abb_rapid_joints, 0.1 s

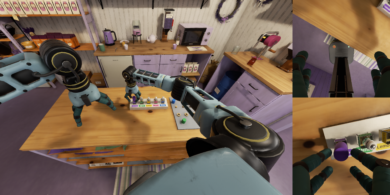R joints 68 32 -71 66 -109 88 -17, 573 -222 103, 0 0 -100, -67 -74 0, 32, tips 19 -24 132, 19 24 131, -19 24 131, -19 -24 131. L joints 104 18 -86 96 -76 97 -10, 409 8 313, 0 0 -100, 0 -100 0, 112, tips 19 66 131, 19 -66 131, -19 -66 131, -19 66 131. Torso joints 834. Head -33 47. Camera 113 -36 636, 57 -37 -73, -54 -84 0
T_ROB_R: MoveAbsJ [67.8,32.3,-71.2,65.8,-109.4,87.9,-17.4], vmax, fine, tool0;
T_ROB_R: g_MoveTo 31.6;
T_ROB_R: Set_thumb [19.0,-23.8,131.6];
T_ROB_R: Set_index [18.6,24.0,131.2];
T_ROB_R: Set_middle [-18.6,23.9,131.0];
T_ROB_R: Set_ring [-18.6,-23.9,131.3];
T_ROB_L: MoveAbsJ [103.8,17.7,-86.0,96.1,-76.0,96.9,-10.3], vmax, fine, tool0;
T_ROB_L: g_MoveTo 111.7;
T_ROB_L: Set_thumb [18.6,66.1,131.0];
T_ROB_L: Set_index [18.6,-66.1,131.0];
T_ROB_L: Set_middle [-18.6,-66.1,131.0];
T_ROB_L: Set_ring [-18.6,66.1,131.0];
Set_torso [833.5];
Set_head [-32.9,47.1];

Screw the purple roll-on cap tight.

T_ROB_R: MoveAbsJ [67.9,32.2,-71.2,65.5,-109.1,88.1,-17.8], vmax, fine, tool0;
T_ROB_R: g_MoveTo 21.5;
T_ROB_R: Set_thumb [19.0,-17.8,131.6];
T_ROB_R: Set_index [18.6,19.0,131.2];
T_ROB_R: Set_middle [-18.6,19.0,131.0];
T_ROB_R: Set_ring [-18.6,-17.9,131.3];
